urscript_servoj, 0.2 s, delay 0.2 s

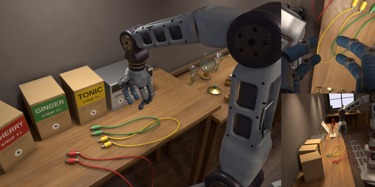R joints 63 0 113 -2 66 -6, 456 -366 1143, -3 -2 -100, 55 -84 0, 30, tips 18 -24 146, 18 22 146, -18 22 146, -18 -22 146. Torso joints 405. Base. Camera 659 304 1682, -24 -77 -58, -95 30 0
servoj([1.1054, 0.0061, 1.9793, -0.0435, 1.1502, -0.0962])
rq_move(194)
set_thumb([0.018, -0.024, 0.146])
set_index([0.018, 0.022, 0.146])
set_middle([-0.018, 0.022, 0.146])
set_ring([-0.018, -0.022, 0.146])
set_torso([0.405])
set_base([0.000, 0.000, 0.0000])

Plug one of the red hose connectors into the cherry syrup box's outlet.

servoj([0.9426, 0.1127, 1.9530, -0.0360, 1.0458, -0.6553])
rq_move(191)
set_index([0.018, 0.024, 0.147])
set_middle([-0.018, 0.024, 0.147])
set_ring([-0.018, -0.024, 0.147])
set_base([0.000, 0.000, 0.0001])
